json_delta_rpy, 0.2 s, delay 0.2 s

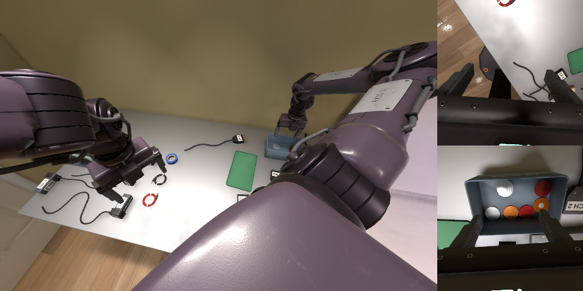R 261 -677 909, 0 0 -100, -80 -60 0, 87. L 374 -37 1121, 0 0 -100, 0 -100 0, 110. Base. Camera 108 -57 1494, 45 -44 -78, -69 -72 0

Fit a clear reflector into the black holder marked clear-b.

{"right": {"position": {"x": 3.0, "y": -1.5, "z": -2.6}, "grip": 0.45}, "left": {"position": {"x": -0.7, "y": 0.4, "z": 0.2}}}
